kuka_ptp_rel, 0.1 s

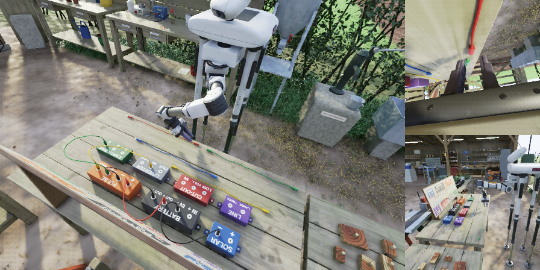R joints -26 105 121 130 -101 -102 -21, 505 -12 48, -16 73 -66, -98 -21 0, 26. Torso joints 661. Base. Camera 1208 311 854, -67 -24 -71, -42 90 9

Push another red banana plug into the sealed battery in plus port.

PTP_REL {A1 -0.87, A2 -0.77, A3 1.69, A4 0.33, A5 2.08, A6 0.71, A7 0.03}
